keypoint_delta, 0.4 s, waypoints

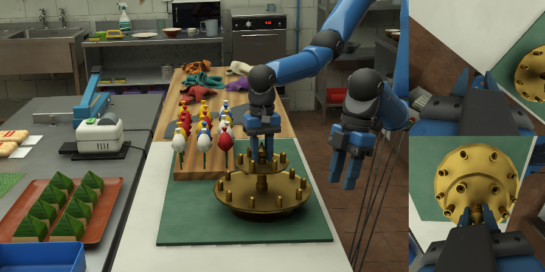R 139 565 1393, 0 100 0, 98 0 21, 29. L 293 520 1118, -21 97 -12, -48 0 88, 38. Base. Camera 738, -1 34 94, 100 4 0

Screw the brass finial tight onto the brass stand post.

R499500500498501541505501458 L500500500 B500500500
